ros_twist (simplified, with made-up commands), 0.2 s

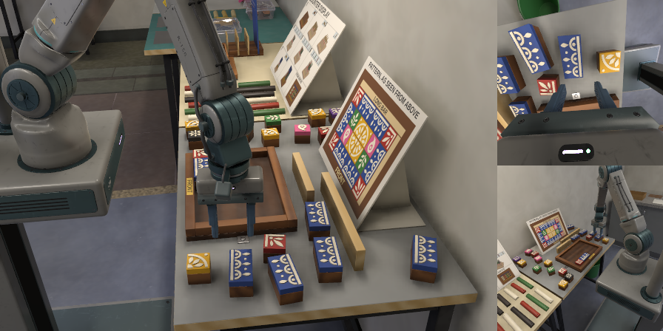R 420 -265 81, 0 1 -100, -100 7 0, 53. Base. Camera 393 -972 640, 7 85 -52, 99 -10 -3

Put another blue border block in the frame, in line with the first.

twist: {linear: {x: 0.030, y: -0.161, z: -0.013}, angular: {x: -0.01, y: 0.00, z: -0.02}}
gripper: {position: 0.053}
cmd_vel: {linear: {x: 0.000, y: 0.000}, angular: {z: 0.00}}
